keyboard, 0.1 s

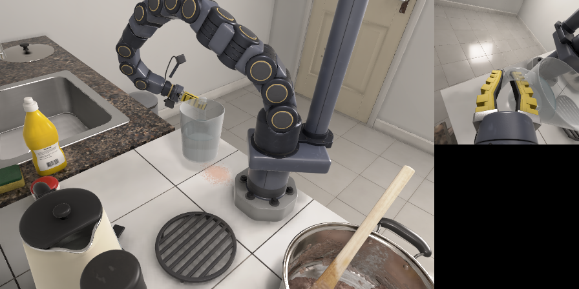R -27 458 805, 92 40 0, 13 -31 -94, 9. Camera 608, 3 60 80, 100 -5 0

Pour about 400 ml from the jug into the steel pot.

> a1 r1 s4 x6
